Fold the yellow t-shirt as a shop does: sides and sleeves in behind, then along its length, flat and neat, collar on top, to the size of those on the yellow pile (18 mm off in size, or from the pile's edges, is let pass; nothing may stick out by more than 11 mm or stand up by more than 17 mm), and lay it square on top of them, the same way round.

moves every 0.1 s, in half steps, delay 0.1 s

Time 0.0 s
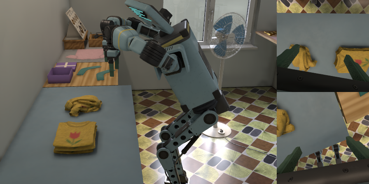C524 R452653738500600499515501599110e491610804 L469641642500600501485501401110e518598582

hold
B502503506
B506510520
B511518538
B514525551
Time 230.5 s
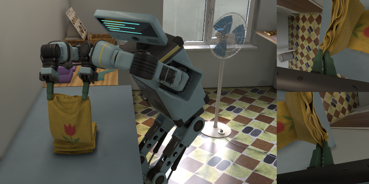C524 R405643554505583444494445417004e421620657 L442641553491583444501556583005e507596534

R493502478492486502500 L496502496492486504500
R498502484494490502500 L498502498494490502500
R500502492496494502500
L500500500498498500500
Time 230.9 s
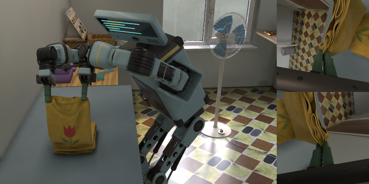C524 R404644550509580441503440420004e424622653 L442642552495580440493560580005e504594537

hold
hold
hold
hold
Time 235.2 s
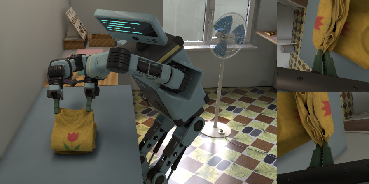C524 R402674581508575434503434425004e407646693 L440672585497575434492566575005e480600563

R498518520 L498520520498500500500
R498520520498498500500 L498520520
R500520518 L498520520
R498518518498500500500e499504524 L499520522498500502500
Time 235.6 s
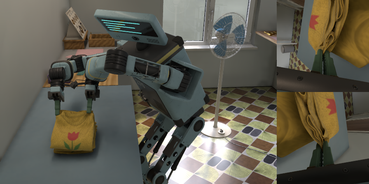C524 R402678585509574433503433426004e407649698 L440677590497574433492567574005e477603567

R498518518 L498520520
R498520520498500498500 L498520520498500500500
R500520520 L498520520
R498520520498500500500 L499522522498500500500
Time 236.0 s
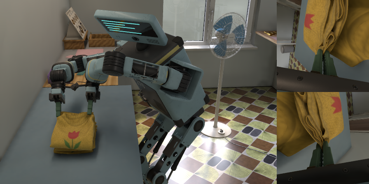C524 R402682589509573432503432427004e407651703 L439681594496573432492568573005e475606571

R498518518 L498520520e486526516
R500520518498500500500 L498520520498500500500e486536508
R498520518 L498520520e486544506
R498518518 L498520520498500500500e488540508
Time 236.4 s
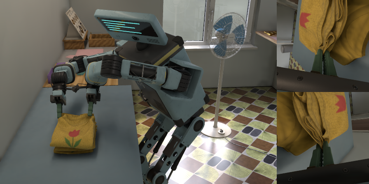C524 R402686593509573432503431427004e407653708 L439685598497573431492568573005e472612575

R498514516498500500500 L498516516e490532510
R498508510 L498510512e494518508
R500506504 L500506506
R500504502
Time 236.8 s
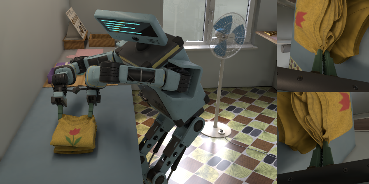C524 R401690597509572431502430428004e408655711 L439689602497572431492569572005e470618576

hold
hold
hold
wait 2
R500502502 L498502502e498510500
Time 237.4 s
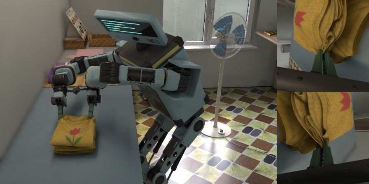C524 R401690597509572431502430428004e408655712 L439689602497572431492569572005e470619576

R500504502 L498504504e496518498
R500506504 L500508504
R500508506500498500500 L500510504
R502512506 L500512504498500500500
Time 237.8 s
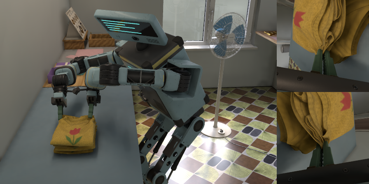C524 R401691597509572431502431428004e408655712 L439691603497572431492569572005e469621576

R500510506 L500510504
R500508504 L500508504
R500504502 L500506504e498514500
R500502502 Le500518492
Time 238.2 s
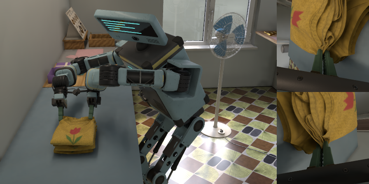C524 R401693599509572431503431428004e409656713 L439693604497571430492570571005e469623578

hold
hold
hold
hold
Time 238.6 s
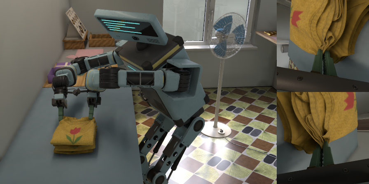C524 R401694599509572431503431428004e409656713 L439693604497571430492570571005e469625577

hold
R500498498500500500510 L500500498500500500510e500490504
R500496496500500500511 L500498496e502480502
R500494496 L500496496
R500494496500500500505 L500494496500500500505
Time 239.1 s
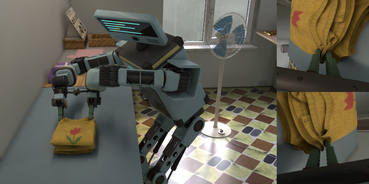C524 R401693598509572431503431428015e409656713 L439693603497571430492569571015e469623577

R500496494 L500494496
R500498496500500500505 L502496496500500500505
R500496496 L502496496
R500496496 L500496496e504482502
